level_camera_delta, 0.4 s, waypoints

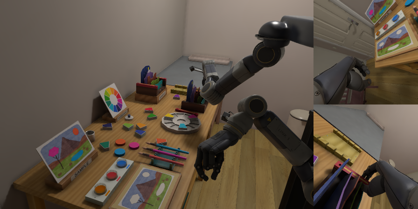R 337 552 1466, -1 100 0, 34 0 94, 14, tips 15 32 124, 24 61 125, 6 61 125, -10 43 56, -22 42 51. L 171 467 553, -3 92 -39, 98 10 16, 12, tips 15 -33 125, 23 -60 126, 6 -61 125, -10 -40 66, -22 -39 60. Base. Camera 621, 1 41 91, 100 -4 0

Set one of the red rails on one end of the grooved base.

R500500500500500500509t500495500i500505500m500505500r500499500l501499500 L500500500500500500501t500500500i500500500m500500500r500500500l501500499 B500500500
